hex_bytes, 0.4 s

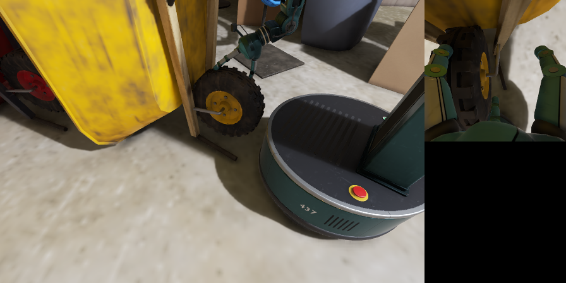R 83 423 791, -48 84 25, 79 30 54, 148, tips 0 -88 151, 73 42 153, -73 42 153. Camera 758, 0 74 67, 100 1 0

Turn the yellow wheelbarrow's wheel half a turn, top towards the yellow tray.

8667C37AA7F381380004580083A813800800800800800800
